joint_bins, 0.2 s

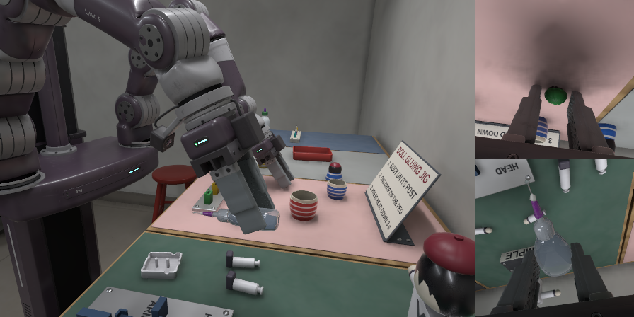R joints 2 34 1 77 9 40 -18, 637 -192 147, 46 8 -89, -17 98 0, 38. L joints 7 21 18 114 -1 -9 2, 525 246 19, 58 7 -81, -12 99 0, 32. Torso joints 556. Base. Camera 778 -509 324, -45 84 -30, 88 47 1

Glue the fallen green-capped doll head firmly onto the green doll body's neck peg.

128 128 128 128 128 128 128 100 128 128 128 128 127 128 129 81 128 128 128 128
